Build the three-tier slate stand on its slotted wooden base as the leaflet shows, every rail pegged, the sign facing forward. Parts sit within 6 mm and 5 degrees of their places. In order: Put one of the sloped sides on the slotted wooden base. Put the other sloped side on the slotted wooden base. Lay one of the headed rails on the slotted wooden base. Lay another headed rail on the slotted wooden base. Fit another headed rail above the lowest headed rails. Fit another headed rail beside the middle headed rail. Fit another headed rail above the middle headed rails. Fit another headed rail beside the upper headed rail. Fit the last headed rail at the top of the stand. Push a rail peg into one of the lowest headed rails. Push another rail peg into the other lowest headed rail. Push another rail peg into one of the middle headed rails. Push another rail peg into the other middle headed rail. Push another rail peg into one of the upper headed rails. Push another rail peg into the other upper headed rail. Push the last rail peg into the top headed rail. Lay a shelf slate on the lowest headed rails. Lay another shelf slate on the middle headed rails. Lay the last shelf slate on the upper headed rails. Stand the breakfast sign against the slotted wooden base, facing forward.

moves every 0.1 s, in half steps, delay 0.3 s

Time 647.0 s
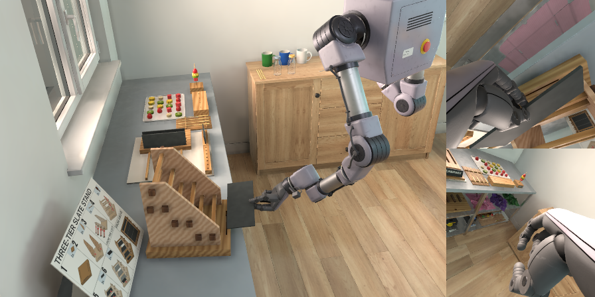C530 R628678708497600507442493581010t515529608i522563610m505544574r489540566l473538559e671678627 L514741563400500501500401485000t515459624i521446625m505446624r488457555l472460550e598663517

L449498500
L442498501497498501500
L437498502
L437502504496500500500
L439510502487498499500
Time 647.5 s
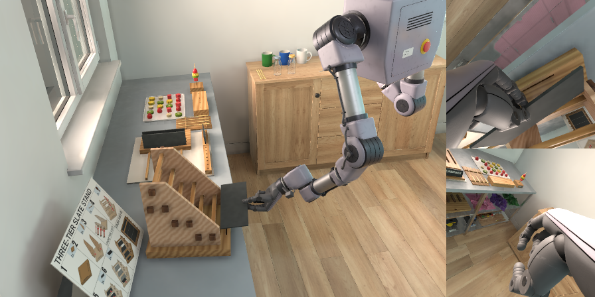C530 R628678708497600507442493581010t515529608i522563610m505544574r489540566l473538559e671678627 L506741563400499500501401487000t515459624i521446625m505446624r488457555l472460550e594664517

L441516503480498501500
L447520505478498502500
L451520505478498500500
L463520503487498499500
L472518500496498500500
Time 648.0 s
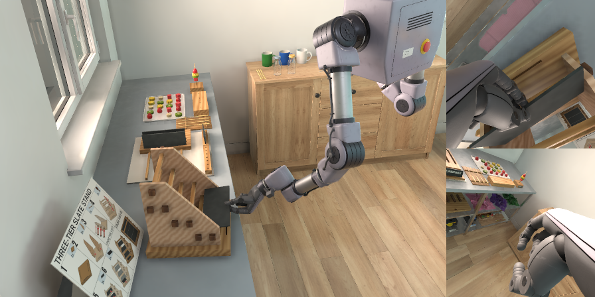C530 R628678708497600507442493581010t515529608i522563610m505544574r489540566l473538559e671678627 L490744564400499499501400498000t515459624i521446625m505446624r488457555l472460550e582668522

L485520499
L494520500
L499512502501500498500
Lt507459476i498524487m500515491
hold
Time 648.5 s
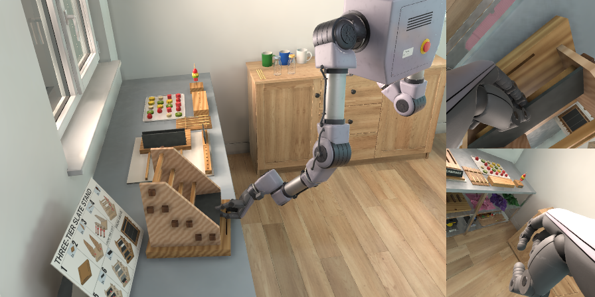C530 R628678708497600507442493581010t515529608i522563610m505544574r489540566l473538559e671678627 L483749564400499498501400506000t515459624i521446625m505446624r488457555l472460550e575672531

hold
hold
L500502500t503478491i499513495m500509496
Lt500501500i500501500m500501500
Li500499500m500499500
hold
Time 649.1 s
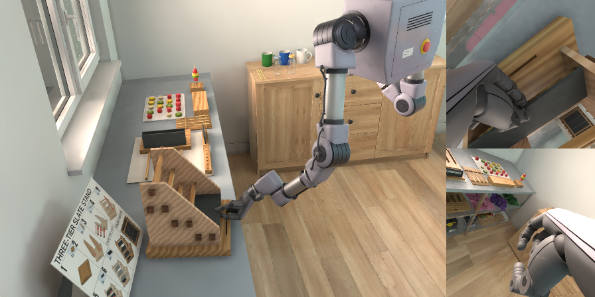C530 R628678708497600507442493581010t515529608i522563610m505544574r489540566l473538559e671678627 L483750564400500498500400506000t515460624i521446625m505447624r488457555l472460550e574673532

Lt500500499i500499499m500499499
hold
Lt500505499i500496499m500496499r500500501
Lt500509500i501492500m500491500r500502505l500501504
Lt500507500m500491501r500503506l500501505
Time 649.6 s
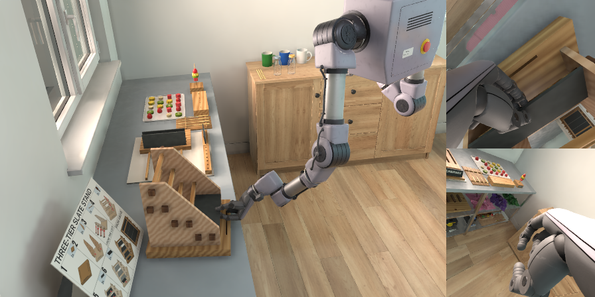C530 R628678708497600507442493581010t515529608i522563610m505544574r489540566l473538559e671678627 L483750564400500498500400506003t515462624i521444625m505444624r488457555l472460550e574673532

Lt500503500i500497500m500495501r500503507l500501505
Lm500500501r500501506l500501504
L500500500i500501500m500501501l500501504
Ll500501503
Lm500501500l500501502
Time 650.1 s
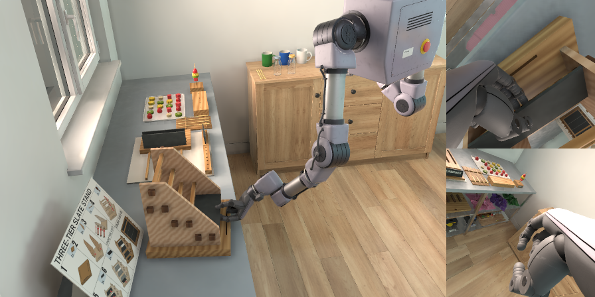C530 R628678708497600507442493581010t515529608i522563610m505544574r489540566l473538559e671678627 L483750564400500498500400506018t515470624i522437625m505436625r489460562l473461555e574673532

L511498500m500501500r500500501
L532496500
L550494498
L554488499
L540486500
